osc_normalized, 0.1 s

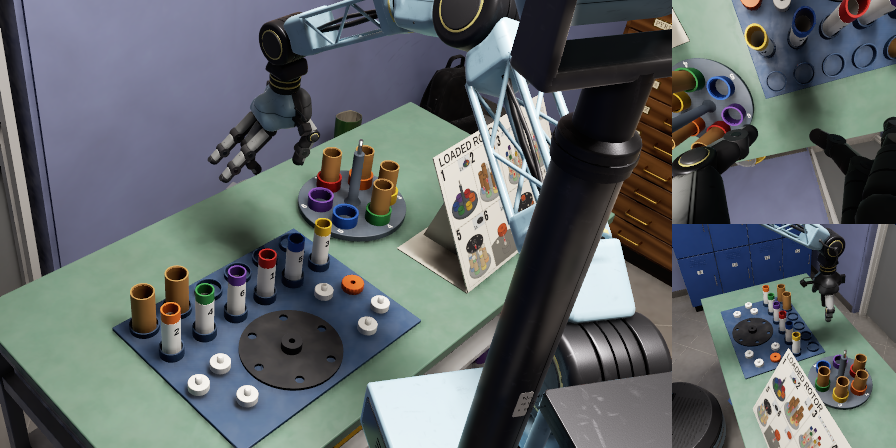R 871 203 1065, 5 1 -100, -23 97 0, 70, tips 0 -48 175, 30 124 157, 0 45 178, -30 125 157. Camera -465 525 2007, 74 -26 -62, -25 -96 10

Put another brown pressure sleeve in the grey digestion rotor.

[-0.101, 0.113, 0.016, 0.004, 0.006, -0.084, 0.07, 0.000, 0.000, 0.000, 0.000, 0.000, 0.000, 0.000, 0.000, 0.000, 0.000, 0.000, 0.000]
